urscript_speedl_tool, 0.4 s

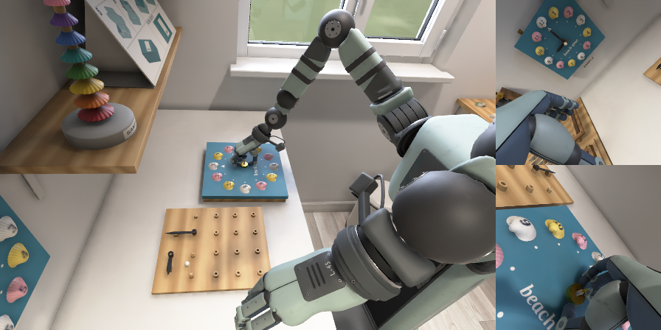R 29 638 697, 1 100 -5, -98 0 -20, 16, tips 14 19 90, 14 59 91, 5 36 62, -8 34 55. L 66 338 124, 0 100 0, 98 0 19, 81, tips 13 10 103, 18 -89 104, 3 -89 105, -11 -90 102. Base. Camera 672, 4 67 74, 100 -7 0

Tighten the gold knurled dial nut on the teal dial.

speedl(in_tool([0.003, 0.004, 0.000, 0.00, 0.00, -1.92]), a=5) # right
rq_move(205) # right
set_thumb([0.000, 0.000, 0.000]) # right
set_index([0.000, 0.000, 0.000]) # right
set_middle([0.000, 0.000, 0.000]) # right
set_ring([0.000, 0.000, 0.000]) # right
speedl(in_tool([0.001, 0.000, 0.000, 0.00, 0.00, 0.00]), a=5) # left
rq_move(0) # left
set_thumb([0.000, 0.000, 0.000]) # left
set_index([0.000, 0.000, 0.000]) # left
set_middle([0.000, 0.000, 0.000]) # left
set_ring([0.000, 0.000, 0.000]) # left
set_base([0.000, 0.000, 0.000])
